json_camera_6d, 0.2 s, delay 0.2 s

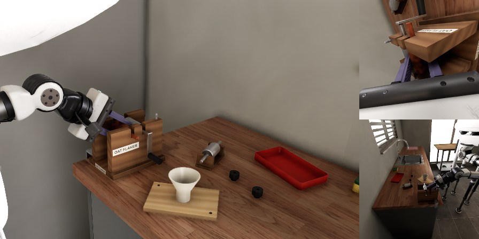R -144 24 852, 57 35 74, -47 88 -5, 31. Base. Camera 1261, 5 -92 -38
{"arm": {"position": [-0.144, 0.024, 0.852], "rotation": [0.672, 0.318, -0.668, -0.467, 0.883, -0.050], "gripper": 0.031}, "base": [0.000, 0.000, 0.000]}

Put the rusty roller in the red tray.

{"arm": {"position": [-0.144, 0.014, 0.848], "rotation": [0.672, 0.319, -0.668, -0.468, 0.882, -0.050], "gripper": 0.000}, "base": [0.000, 0.000, 0.000]}
